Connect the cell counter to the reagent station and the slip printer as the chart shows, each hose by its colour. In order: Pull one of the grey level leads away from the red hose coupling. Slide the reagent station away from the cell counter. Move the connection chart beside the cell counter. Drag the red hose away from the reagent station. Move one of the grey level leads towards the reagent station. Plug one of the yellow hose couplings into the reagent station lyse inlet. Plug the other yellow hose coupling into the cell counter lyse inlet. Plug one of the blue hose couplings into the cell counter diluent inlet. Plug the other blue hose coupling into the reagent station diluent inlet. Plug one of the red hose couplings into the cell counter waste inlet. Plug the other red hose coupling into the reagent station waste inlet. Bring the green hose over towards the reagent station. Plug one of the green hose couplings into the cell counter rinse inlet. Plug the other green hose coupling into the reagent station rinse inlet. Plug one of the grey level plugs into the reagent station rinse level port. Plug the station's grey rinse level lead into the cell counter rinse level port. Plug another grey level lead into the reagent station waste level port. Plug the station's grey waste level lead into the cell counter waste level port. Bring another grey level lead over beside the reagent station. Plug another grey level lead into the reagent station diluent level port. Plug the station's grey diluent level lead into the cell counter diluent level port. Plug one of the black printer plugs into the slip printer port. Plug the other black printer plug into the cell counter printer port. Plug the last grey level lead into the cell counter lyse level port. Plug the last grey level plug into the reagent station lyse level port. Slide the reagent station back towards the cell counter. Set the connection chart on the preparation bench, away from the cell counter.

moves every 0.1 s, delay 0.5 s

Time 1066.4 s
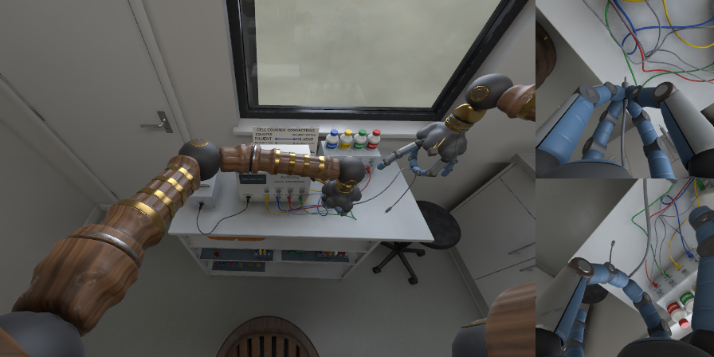C551 R627642374489599500502500600000t500493664i616500677m500510664r384500677e665553276 L566683366512596525480478595006t500513678i512500678m500487679r486501679e454599346 E500550

R490535499500500497500 L483503499508508508500
R485535497501500497500 L483503500508508508500i487500493m498516491r517500490
R482534496501500497500e494519514 L484504500508508507500
R480533494500500497500e493517515 L484504499509508507500
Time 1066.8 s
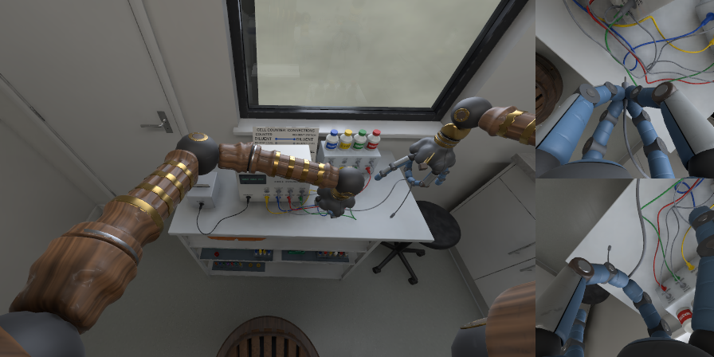C551 R631659376493600500502500600000t500493664i616500677m500510664r384500677e665561280 L559684367504593536496464593006t500513678i512500678m500487679r486501679e454595347 E500550

R479532494500500497500e493519514 L483504500509508508500
R477531494e493520513 L484504500508508508500
R476529495e492519514 L484504500508508508500
R475528495 L484503499508508508500
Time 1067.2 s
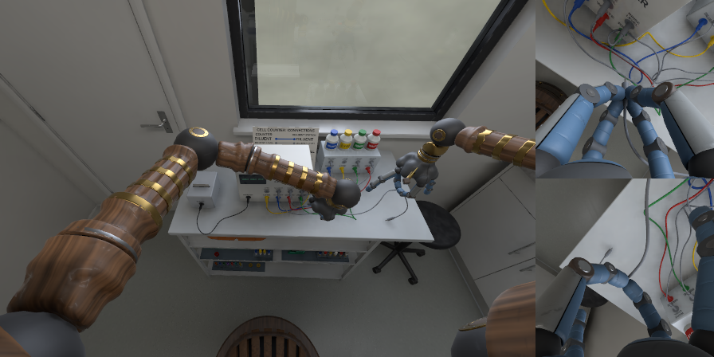C551 R627673376496600500502500600000t500493664i616500677m500510664r384500677e664567283 L553685367499589546510454588006t500513678i512500678m500487679r486501679e454593348 E500550

R476527495 L484504500508507507500
R477524495 L486503499507506506500
R481520496 L488503499506505505500
R488511497 L493501499503503503500
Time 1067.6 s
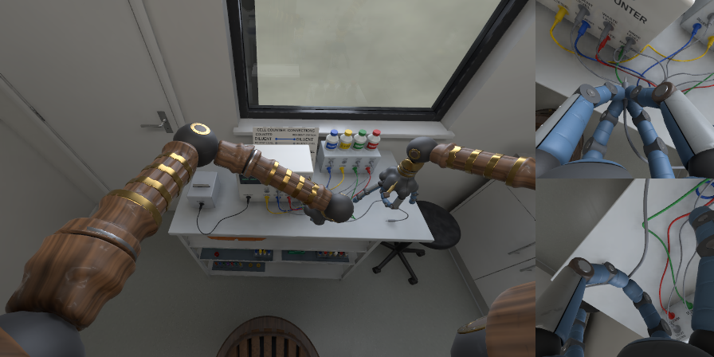C551 R618690374500600500502500600000t500493664i616500677m500510664r384500677e661576290 L545687368496581558529445578006t500513678i512500679m500487679r486501679e454589349 E500550

hold
R499499499
hold
hold
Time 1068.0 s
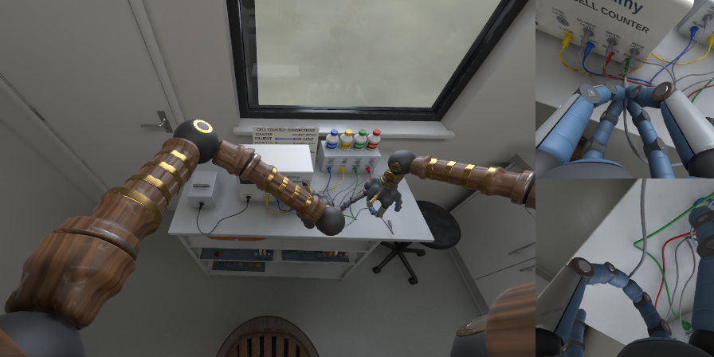C551 R608701372500600500502500600000t500493664i616500677m500510664r384500677e658585293 L539689369495573568542440568006t500513678i512500679m500487679r486501679e455588349 E500550

hold
hold
hold
hold
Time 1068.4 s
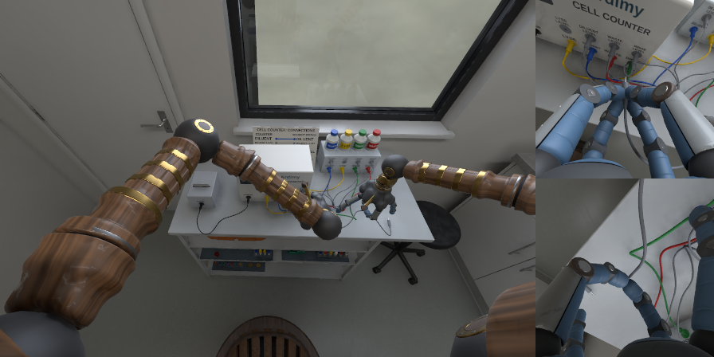C551 R606703372500600500502500600000t500493664i616500677m500510664r384500677e657585294 L538689369495572569545440566006t500513678i512500679m500487679r486501679e455587349 E500550

hold
hold
R497506508e492503513 L496500500501501501500
R494513517e486509521 L493501501502501501500
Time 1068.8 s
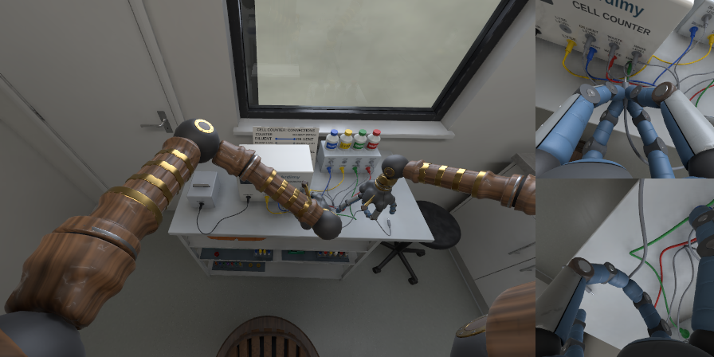C551 R606703372499600500502500600000t500493664i616500677m500510664r384500677e657585294 L538689369495572569545440567006t500513678i512500679m500487679r486501679e455587349 E500550

R492516521500500499500e484517520 L489501503502502501500
R493516521e484517519 L486502504502502502500
R493515521e483515519 L484502504503503503500e496495502
R494514518e484514517 L483502504503503503500
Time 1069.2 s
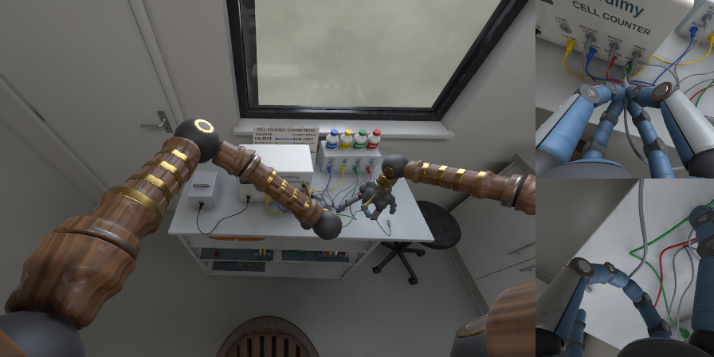C551 R606704372499600500502500600000t500493664i616500677m500510664r384500677e656586295 L538689369495572569545440566006t500513678i512500679m500487679r486501679e455587349 E500550

R496508510 L488501502502502502500
Li486500492m500516491r516499491
R499498499
R499498499501500500500
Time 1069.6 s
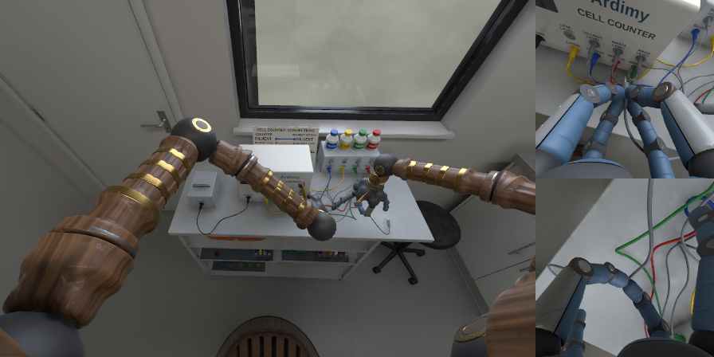C551 R603711382500600499502501600000t500493664i616500677m500510664r384500677e650592303 L533690371495570571548439563006t500514678i512500679m500487679r486501679e453586349 E500550

R499499499
L498500499
Rt500502496i507500497m500496495r493500497 L493501500501501500500
R499498499t500493498i517500491m500504497r483500491 L488502501502502501500
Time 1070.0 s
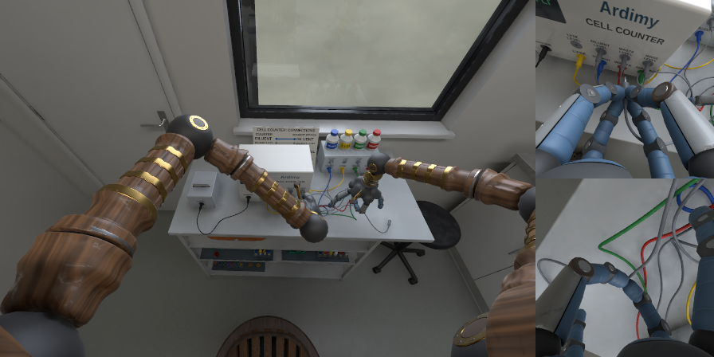C551 R602715386500600499502501600000t500493664i616500677m500510664r384500677e648594306 L530691372495568573552439560006t500513678i512500679m500487679r486501679e452585349 E500550

R499495499t500487499i522500487m500510499r474500484 L486502502503502502500
R499491499t500487500m500512500 L486502502503502502500
R499479498t500490500i514500489m500509501r485500488 L486503502502502502500
R499465498t500494500i510500491r492500493e506480499 L486503503502502503500
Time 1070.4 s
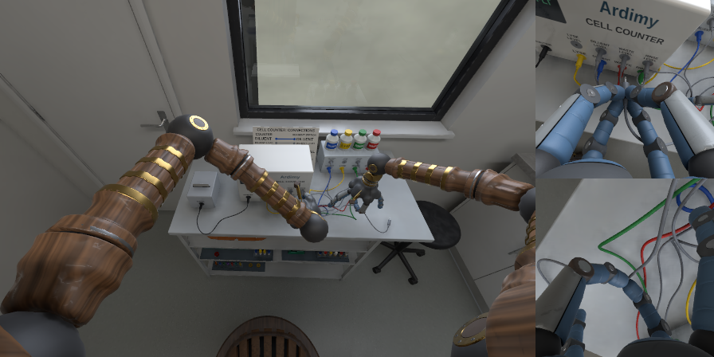C551 R602715386500600500502500600000t500493664i616500677m500510664r384500677e647594306 L530691372495568573552439560006t500514678i512500679m500487679r486501679e451585350 E500550

R498454498t500498500e508474497 L486503503503503503500
R496449498t500501500e507472498 L486503503503503502500
R492448499e504471501 L486504503503502502500e488507500
R488448503t500502500e500472505 L486504503502502502500e482516498
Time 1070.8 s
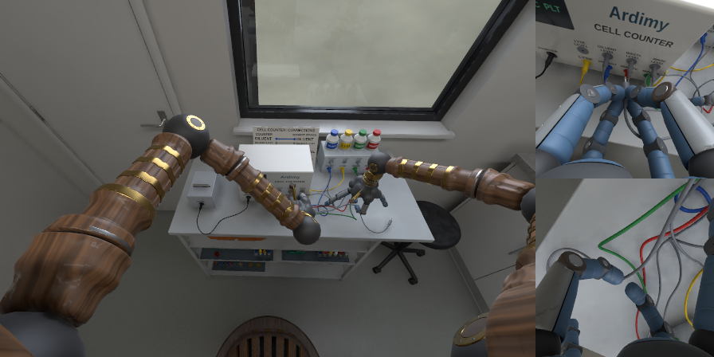C551 R602712386500600500502500600018t500481663i637500665m500519662r360500663e649591305 L524692373496565576555438556006t500514678i512500679m500487679r486501679e449585350 E500550

R482449506e496475509 L486505503502502502500e485510499
R477451509e492477513 L485505503503502502500e491506499
R474455511e489479517 L486504503503503502500e488509498
R471458512e485481520 L487505502503503502500e482514497
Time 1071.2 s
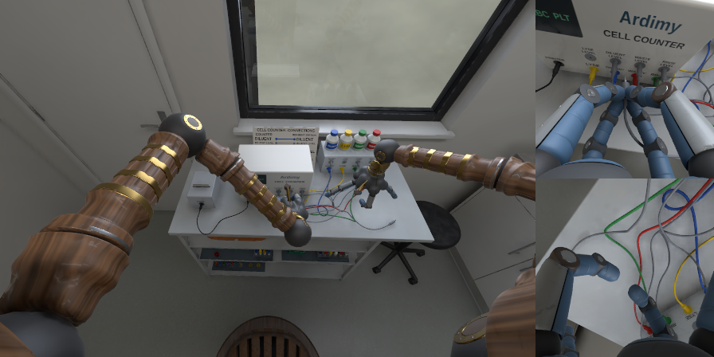C551 R601692385500600501502499600023t500478663i645500658m500521662r354500657e652578303 L518694375496562579560438551006t500514678i512500679m500487679r486501679e445585350 E500550

R464463514e481485524 L487505502503502502500e485513497
R459469516e476489528 L486506502503502502500e485513496
R455477517e472493531 L486506503503503502500e481514495
R452485518e469498532 L486506503502503502500e484511496
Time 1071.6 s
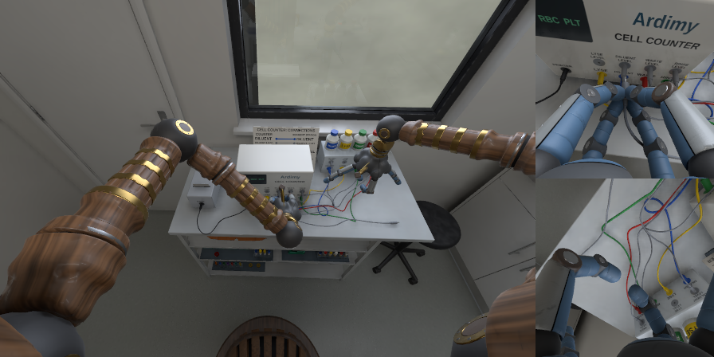C551 R594671389500600501502499600022t500479663i645500657m500521662r354500657e650567307 L513697377497559581564439547006t500514678i512500679m500487679r486501679e439590349 E500550

R450491518e466502532 L487506503502502502500e484513495
R451495518e464504531 L488506503e480516493
R450499517e462506530 L489506503501501500500e484512494
R450502517e460508529 L490506503e491505497
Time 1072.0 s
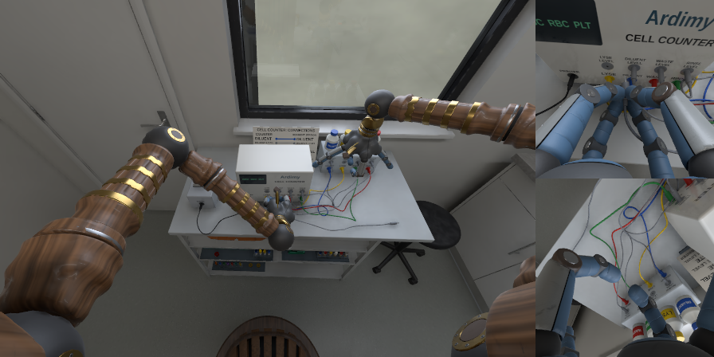C551 R578656395500600500502500600022t500479663i645500657m500521662r354500657e641561318 L507699379498555583567439542006t500514678i512500679m500487679r486501679e431596347 E500550

R450505517e458510528 L491506503e492506497
R450506516e456511526 L493505503e490509495
R450507516e455511524 L496504502e490511494
R450508516e453512522 L497504502500500500500e493510495
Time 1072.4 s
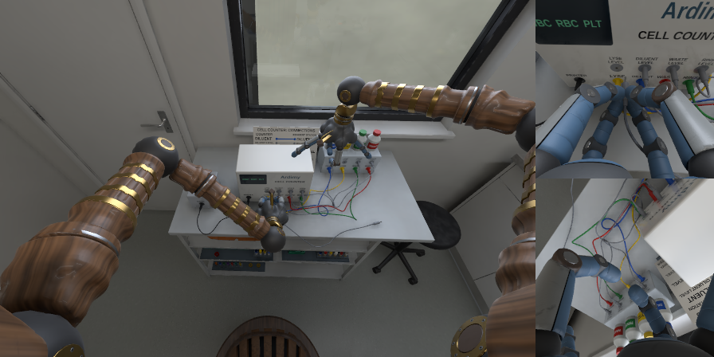C551 R557653403500600500502500600022t500479663i645500657m500521662r354500657e626561331 L502702380498554584570440539006t500514678i512500679m500487679r486501679e424601345 E500550

R451512515e451514519 L498504501e495508496
R452515515e449515517 L499503502
R454519514 L500503502
R457524512 L500503502
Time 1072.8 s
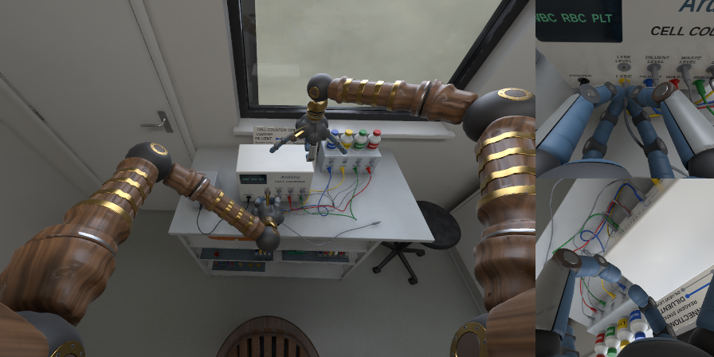C551 R535655411500600499502501600022t500479663i645500657m500521662r354500657e607565342 L499705382499553585570440539006t500514678i512500679m500487679r486501679e420604343 E500550

R465523510 L500502500
R474519507 L500500499
R486510503
hold
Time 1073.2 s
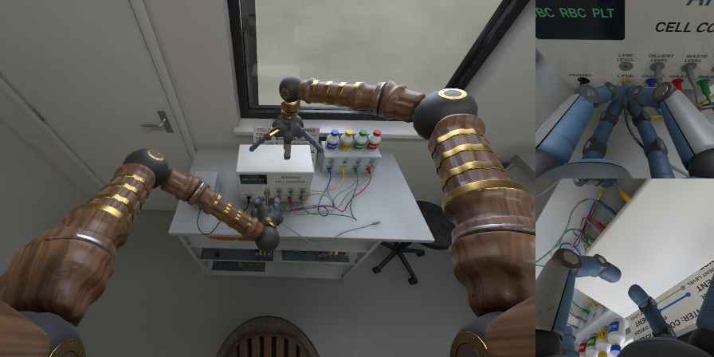C551 R514661418500600499502501600022t500479663i645500657m500521662r354500657e586570349 L499707383499553585570440539006t500514678i512500679m500487679r486501679e420606342 E500550

hold
hold
hold
hold
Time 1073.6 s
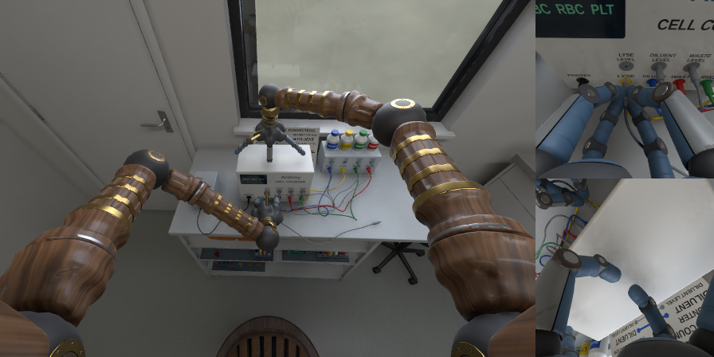C551 R500671422500600499502501600022t500479663i645500657m500521662r354500657e573577351 L499708384499553585570440539006t500514678i512500679m500487679r486501679e420607341 E500550

R501499499 L501500500
hold
hold
hold
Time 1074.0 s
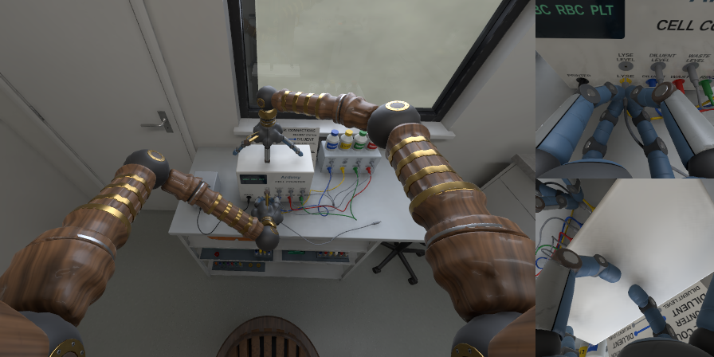C551 R499671423500600500502500600022t500479663i645500657m500521662r354500657e573577351 L499708384499553585570440539006t500514678i512500679m500487679r486501679e420607342 E500550

L499497503
L499496508499501500500
L499497509
L499498507
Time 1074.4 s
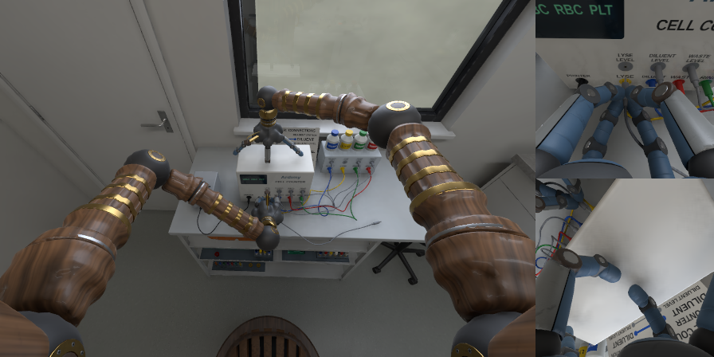C551 R500671423500600500502500600022t500479663i645500657m500521662r354500657e574577351 L500708384499553585570440539006t500514678i512500679m500487679r486501679e420607342 E500550

L500499504
hold
hold
hold
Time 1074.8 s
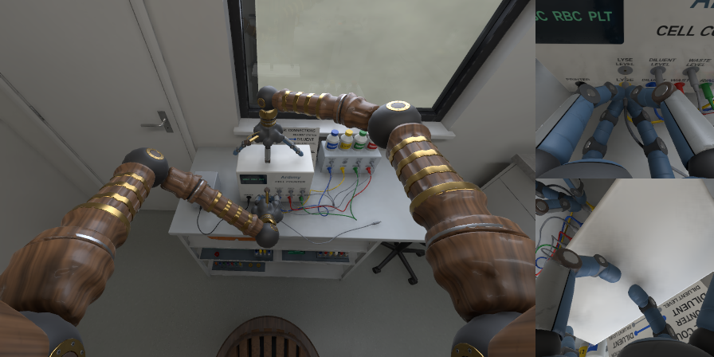C551 R500671423500600500502500600022t500479663i645500657m500521662r354500657e574577351 L499707387499554584570440539006t500514678i512500679m500487679r486501679e419605342 E500550

L500499500
L501499502
L501499504
L500499503
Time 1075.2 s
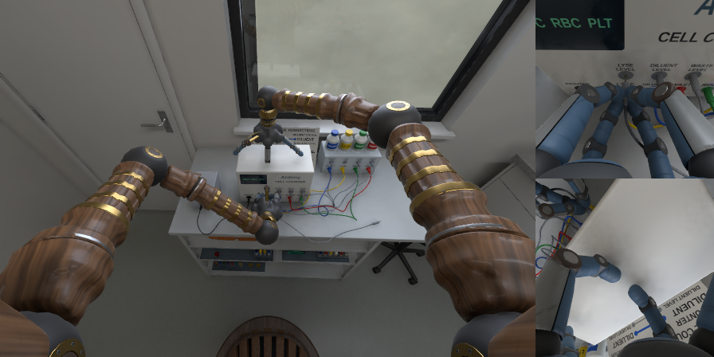C551 R500671423500600500502500600022t500479663i645500657m500521662r354500657e574577351 L499707388500554584570440539006t500514678i512500679m500487679r486501679e419604342 E500550

L500499502
L500499501
hold
hold
R500505499e492502501 L500499501t500485491i477500485m500524484r525499484
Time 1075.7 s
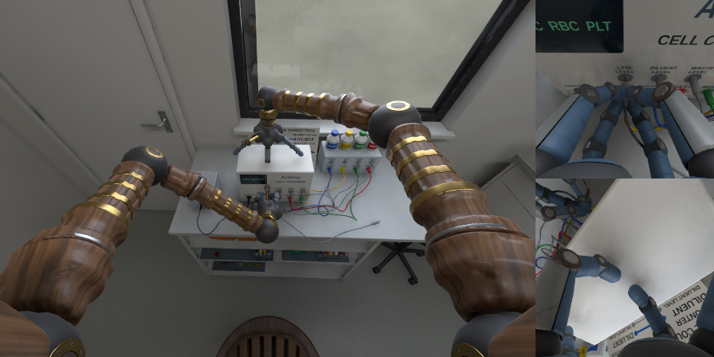C551 R500671423500600500502500600022t500479663i645500657m500521662r354500657e574577351 L499707390499554584570440539006t500513678i512500679m500487679r486501679e419604342 E500550

R500511499500501500500 L500499502t500478485i468500476m500534475r534499475
R500510498 L500499503t500478485m500534474
R500508498 L499499504r534500474
R500510499 L499499505r534500475
R500512499t500503499i499500502m500495498r504500504
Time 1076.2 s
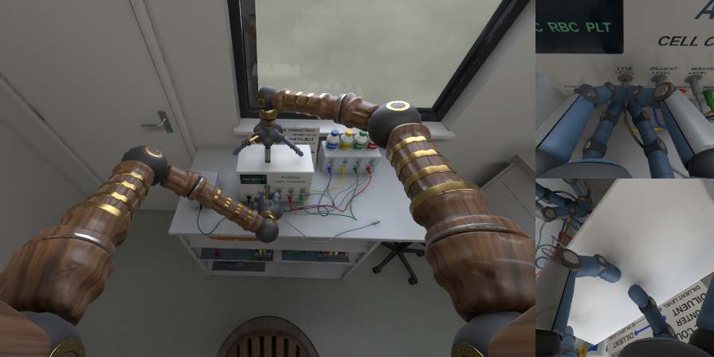C551 R500671423500600500502500600022t500479663i645500657m500521662r354500657e573577351 L499707390500554584570440539006t500513678i512500679m500487679r486501679e419604343 E500550

R500515499t500507496i497500503m500488493r507500506 L500500505
R500516499t500511494i492500506m500482489
R500514498i492500506r508500506
Rt500501502m500495498r507500506
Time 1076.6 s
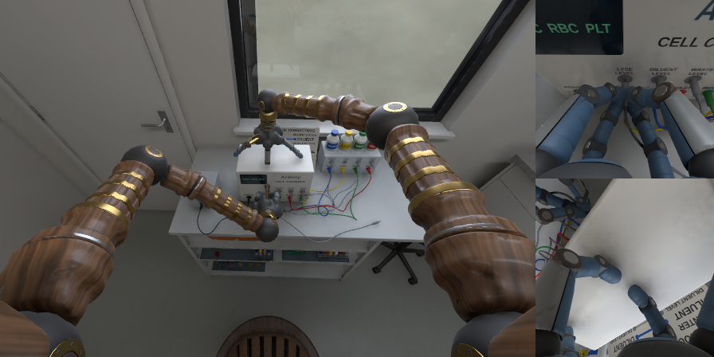C551 R500674423500600500503500600019t500481661i645500657m500520661r354500657e572579352 L499707391500554584570440539005t500512677i511500678m500488679r487500679e419604343 E500550

Rt500496505m500502503
Rt500494506m500505505
Rt500492508m500508507
R502511498t500492508m500509508 L499499504
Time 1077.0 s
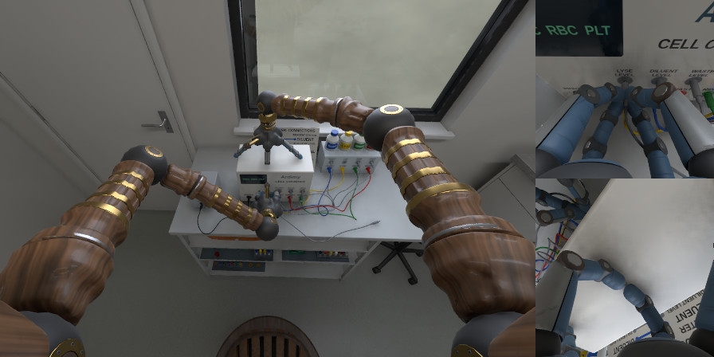C551 R500676424501600500503500600000t500491653i645500658m500507653r353500657e571580352 L500707392500554584570440539005t500512677i511500678m500488679r487500679e419604344 E500550

Rt500491509m500510508 L499499505
Rm500510508 L499499507
Rm500510508 L499499510
Rt500491508m500510508 L499499512
Ri494500505 L498499513
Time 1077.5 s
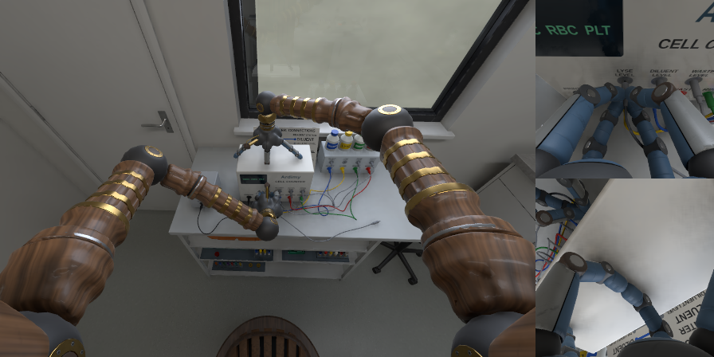C551 R499676424501600500503500600000t500490653i645500658m500508653r353499657e571580352 L500707392500554584570440539005t500512677i511500678m500488679r487500679e419604344 E500550

Rt500491508i495500504
Ri496500504m500510508
Rt500491508
hold
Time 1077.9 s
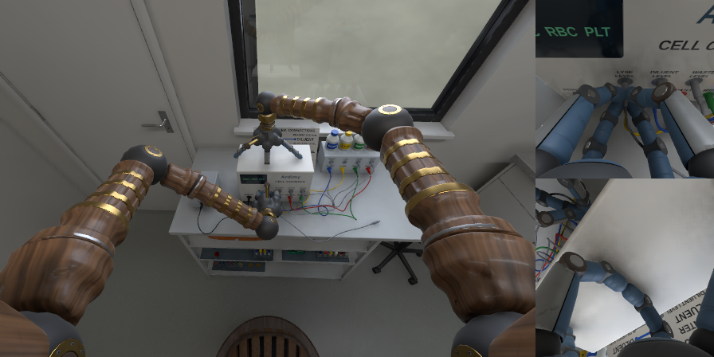C551 R500676424501600500503500600000t500490654i644500658m500509654r354500657e571580353 L500707393500555584570441539005t500512677i511499678m500488679r486500679e419604344 E500550

Ri495500504r506500505 L499499505
L499499502
Ri496500503 L500499499
Rt500492508r505501505 L500498497
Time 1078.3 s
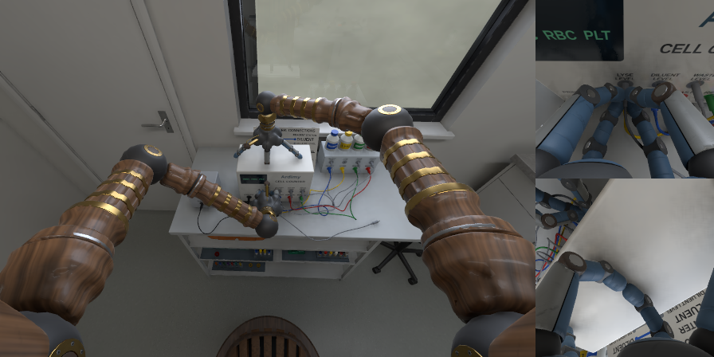C551 R500676424501600500503500600001t500489654i645500658m500510654r354500657e571580353 L499707394500555584570441539005t500512677i511499678m500487679r486500679e419603344 E500550

Ri495500504m500508508r506501505 L500498497
Rt500494507i494501505m500506506r507501506 L500499497
Ri492501506
Rr507501506
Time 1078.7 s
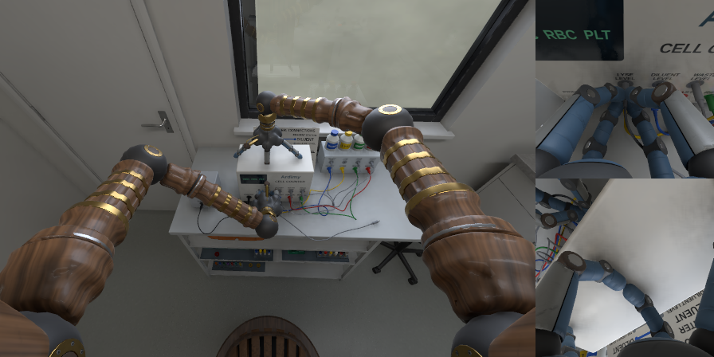C551 R499676424501600500503500600003t500488654i645500658m500511654r354499657e571580352 L499707394500554584570440539005t500512677i511499678m500488679r487500679e419604344 E500550

R502509498t500495506m500504505 Lm500533475
R504495497t500498505m500501503 Lt500490492i482501486m500520484r521500484
R508478496500499501500m500500502e511488500 Lt500510499i507501497m500495496r496500496
R518465494i492500506m500499501r508500506e523479498 Lt500524501i524500501m500476500r478499500
R529459491500498501500t500494504i505500496m500508506r494500495e532477496 Lt500525502i528500502m500472502r475499501
R539467489500497501500i506500495m500509506r493500494e537484494 Li524500504m500475504r476499503
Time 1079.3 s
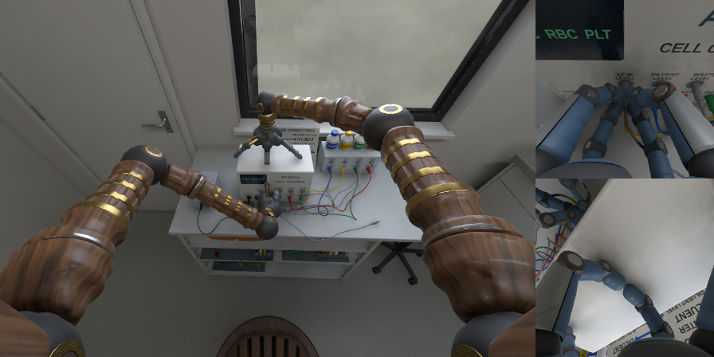C551 R499675424501600500503500600003t500488654i644499659m500511654r354499657e571579352 L499707393500554584570440539004t500512677i511499678m500488679r487500679e419604343 E500550

R546477489500496501500t500495503e541489490 Lt500506501i511500502m500489502r489500502e501503500
R550486489499496500500i504500497e541492488 L500499500i503500501m500498501r497500501
R551491488499495500500i502500499e540495486 L500499498r501500500
R550495484499495500500e541498484 L499497489i499500500
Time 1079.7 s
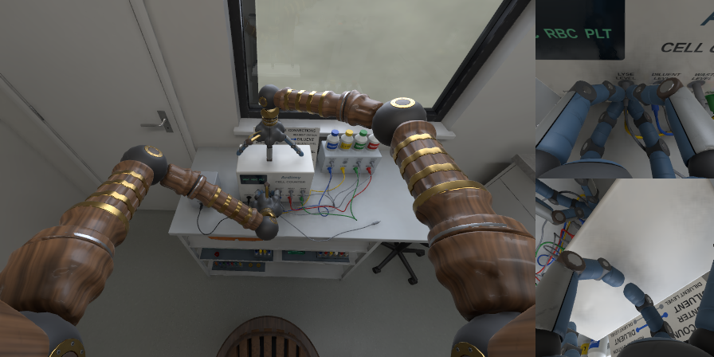C551 R505666421500600501502499600006t500485659i637500664m500512658r362500664e582571350 L499708391500554584570440539029t500527677i522500676m500478676r477500677e420604342 E500550

R549497480499496500500i501500499e540498481 L499494476e500500500
R547501476499496499500e539499480 L499490463e499503499
R545503474500496499500i501500499e537501478 L499485455e499504499
R543505472500496500500e537502476 L499475458e498499500
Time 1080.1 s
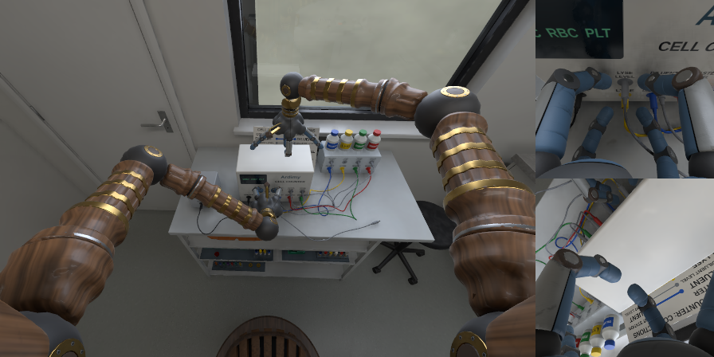C551 R525656418500600501496499600020t500480663i644500658m500520663r354500658e602565345 L499706392500554584570440539057t500538679i539500679m500461679r461500679e419603343 E500550

R542509470499495500500e535503475 L500466465e499498500
R540512468499495500500e533504474 L505459476499501499500e496484504
R537514466499496500500 L512456485497503497500
R533517464499496500500 L519457493496506493500
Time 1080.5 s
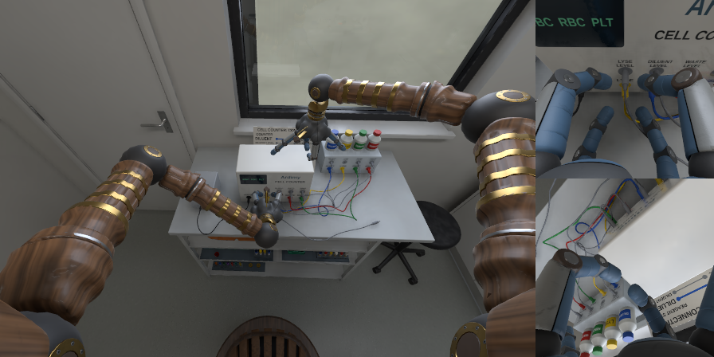C551 R546656409500600501489499599021t500480663i645500658m500520663r354500658e622564334 L499703380500554584570440539056t500538679i538500679m500462679r462500679e418604342 E500550

R529521462499496499500e526508473 L524460498494509490500
R524523460500496499500e522506475 L525464502494511489500
R520525460500496500500e521508474 L525467503494511488500
R515528459499496500500 L526467503494511487500
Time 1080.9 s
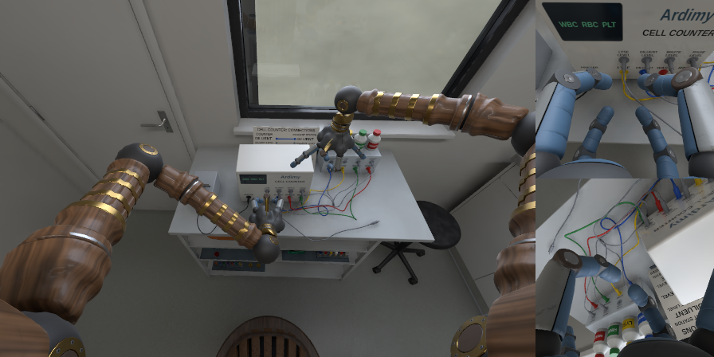C551 R565661396499600501481499598021t500480663i646500657m500520663r354500657e639565321 L501688367502555583570440538056t500538679i538500679m500462679r462500679e415598344 E500550

R513530459499496500500 L527467503495511488500
R511532459500496500500 L523474503497509491500
R509533460500496500500e512516479 L517481503498506493500
R505536463500497500500e507517485 L509489501
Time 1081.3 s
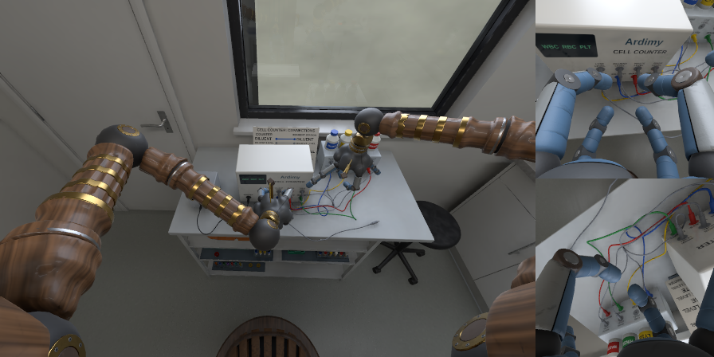C551 R577670380500600501475499597021t500480663i646500657m500520663r354500657e650567308 L512671366521561577566433535056t500538679i538500679m500462679r462500679e407585345 E500550

R502538466499498499500
R499536471499498499500
R498530478
R498517487
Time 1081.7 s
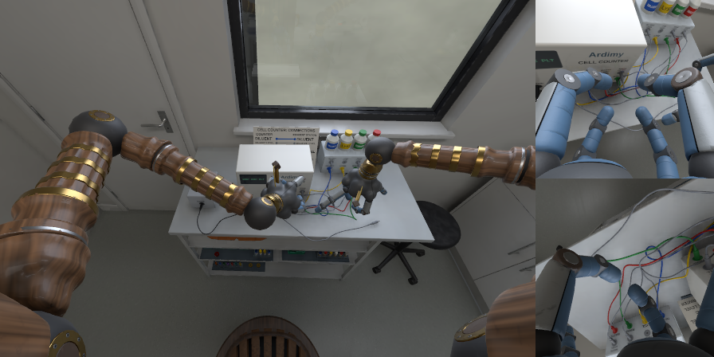C551 R584684363499600501469499595021t500480663i646500657m500520663r354500657e657574297 L524660367540561569560426531056t500538679i538500679m500462679r462500679e402578345 E500550

hold
hold
hold
hold
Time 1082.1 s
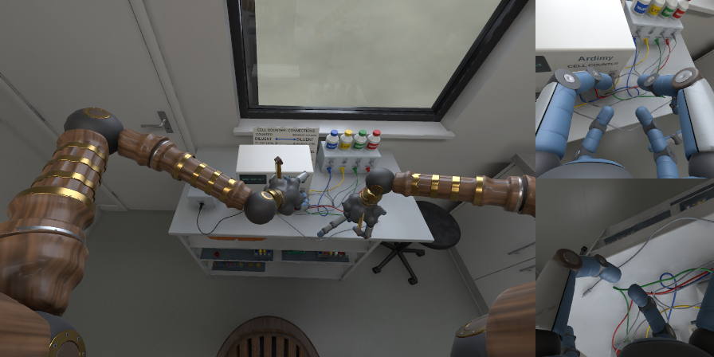C551 R585701349500600500466500594021t500480663i646500657m500520663r354500657e659584292 L525658368542560568559425530056t500538679i538500679m500462679r462500679e402578344 E500550

hold
L498500499
R498499499
L498499498
hold
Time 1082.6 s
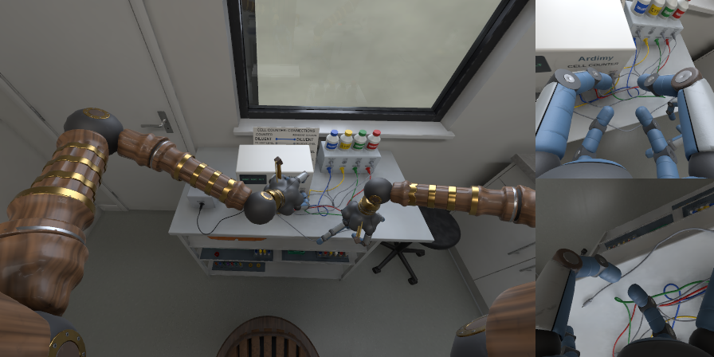C551 R585704347500600500466500594021t500480663i646500657m500520663r354500657e659585292 L525658368542560568559425530056t500538679i538500679m500462679r462500679e402578344 E500550

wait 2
B501498500
B506489500
B513477500
B520466500
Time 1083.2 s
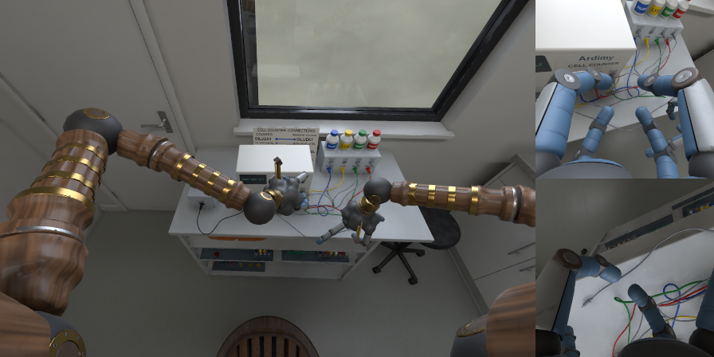C551 R584704347500600500466500594021t500480663i646500657m500520663r354500657e659585292 L525658368542560568559425530056t500538679i538500679m500462679r462500679e401578344 E500550

R505503502500500501500 B524458500
R504502501 B528451500
B529448500
B529449500
B527453500
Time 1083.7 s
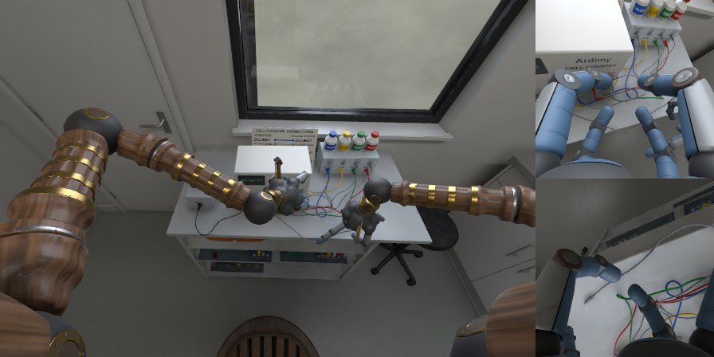C550 R586703348501600500466500594021t500480663i646500657m500520663r354500657e663585295 L526658369543560568558424530056t500538679i538500679m500462679r462500679e406578347 E500550

B524459500
B518467500
B512477500
B506489500
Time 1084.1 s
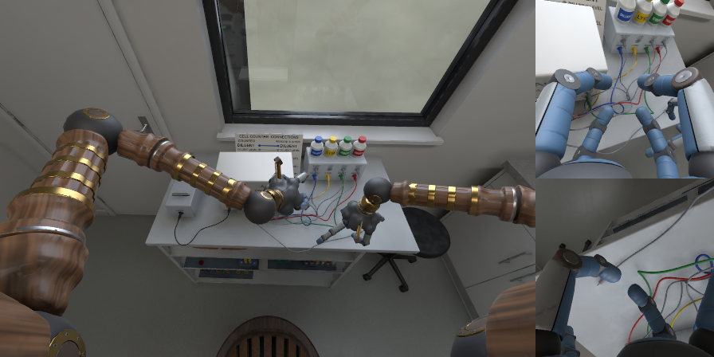C551 R584704347500600500466500594021t500480663i646500657m500520663r354500657e661585293 L525658368542561568559425531056t500538679i538500679m500462679r462500679e404578346 E500550

hold
hold
hold
hold
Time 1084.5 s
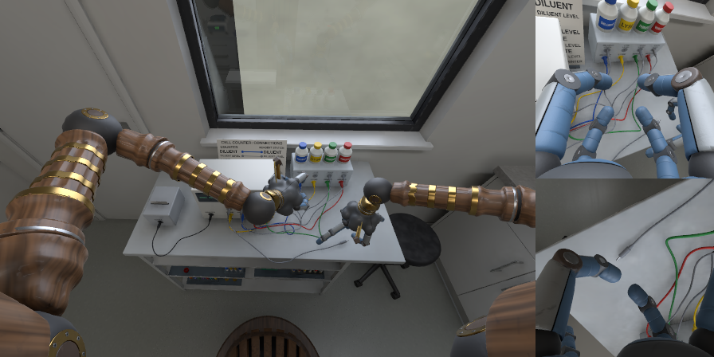C551 R583704347499600500466500594021t500480663i646500657m500520663r354500657e658585291 L524658367542561568559425531056t500538679i538500679m500462679r462500679e400578343 E500550

hold
hold
hold
hold
